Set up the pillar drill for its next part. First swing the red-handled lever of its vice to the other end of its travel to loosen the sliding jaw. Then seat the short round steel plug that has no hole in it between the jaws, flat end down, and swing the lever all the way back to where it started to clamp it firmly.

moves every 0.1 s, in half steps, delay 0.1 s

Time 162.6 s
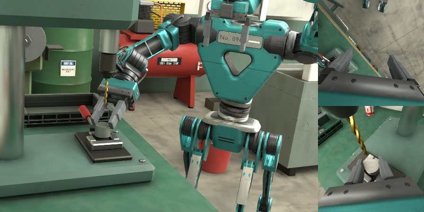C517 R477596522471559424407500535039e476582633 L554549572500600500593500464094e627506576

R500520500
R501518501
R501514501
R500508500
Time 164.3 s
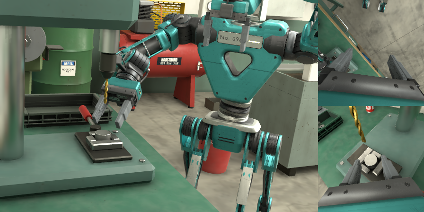C517 R478596530473560424406499533054e472583639 L554549572500600500593500464094e627506576

R454494588530448500500
R448498588533446500500
R445498588533444500500
R448500585530444500500
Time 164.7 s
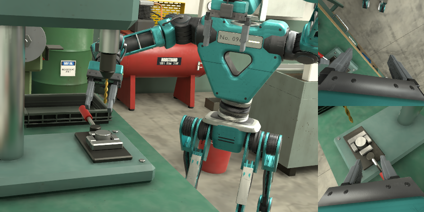C517 R470594549498575434400495498049e461574655 L554549572500600500593500464094e627506576

R460516564525452499500
R473534538520464499497
R492548509511478500500
R504548487
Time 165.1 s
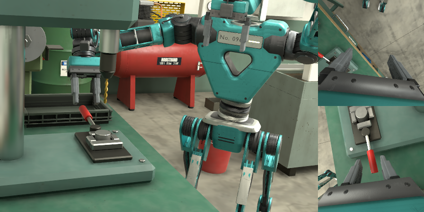C517 R461597563519586452407499463049e459570660 L554549572500600500593500464094e627506576

R508538483
R505526486501502501460
R501512493501502501460
R500502497500500500462
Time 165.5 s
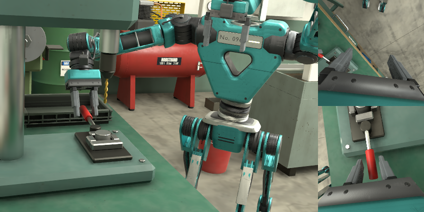C517 R462606560520587454409500459037e460573657 L554549572500600500593500464094e627506576

hold
hold
hold
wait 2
R509500503500510500500
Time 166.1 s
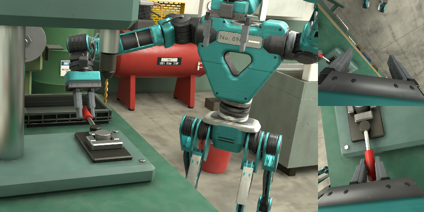C517 R462606560520587455409500460024e460573656 L554549572500600500593500464094e627506576

R519500506500522500500
R529500507500536500500
R537500507500544500500
R547500505500550500500
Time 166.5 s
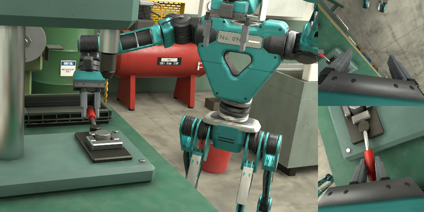C517 R465606561510587451402500479024e460573659 L554549572500600500593500464094e627506576

R552500502499556499500
R556500495499560499500
R556500490500562497500
R555502483500562497500
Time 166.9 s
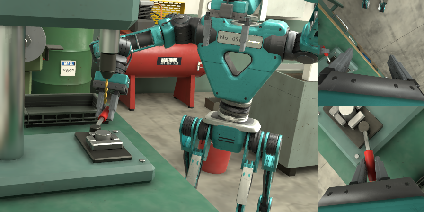C517 R476606561488587451403499523024e461575658 L554549572500600500593500464094e627506576

R550502478500560500500
R543502474500554500500
R536502476499546499500
R528502479499536499500e531496449
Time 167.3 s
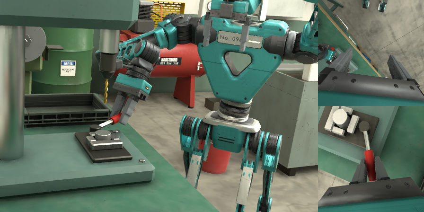C517 R485606557469587461421500562024e468578643 L554549572500600500593500464094e626506576

R518502484500528500500e520484461
R507502493501516501500e508486480
hold
hold
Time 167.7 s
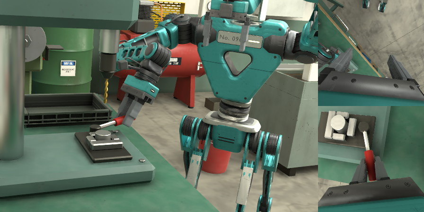C517 R487606555462587467433499574024e473576635 L554549572500600500593500464094e627506576

hold
R507504496499502499512
hold
hold
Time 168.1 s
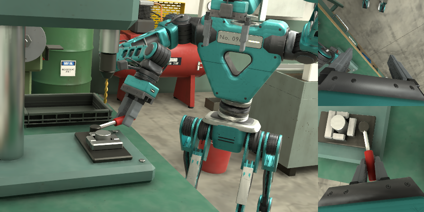C517 R488606554463587467433500574029e473576634 L554549572500600500593500464094e627506576

hold
R500498500500502500514
R503490503500500500500e494486500
R510474510500500500515e489472500
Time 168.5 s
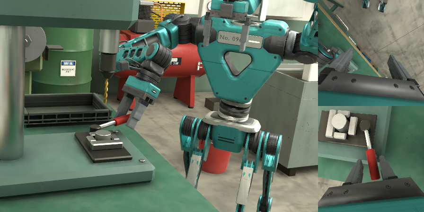C517 R489606554463587467433500574049e473576634 L554549572500600500593500464094e627506576

R521450522e486458498
R531434531500500500526e484450499
R534430543e483438501
R533436547500500500526e482430505
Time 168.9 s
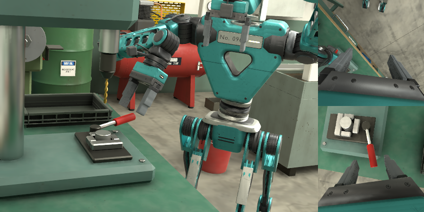C517 R495592561463586466433500574077e469564634 L554549572500600500593500464094e627506576

R524456539e486440506
R515474525e492460506 Le500498500
R508488512e497480503
hold
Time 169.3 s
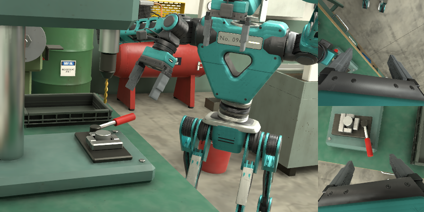C517 R499585567463586466433500574094e467556635 L554548572500600500593500464094e626506576

hold
hold
hold
R500500500
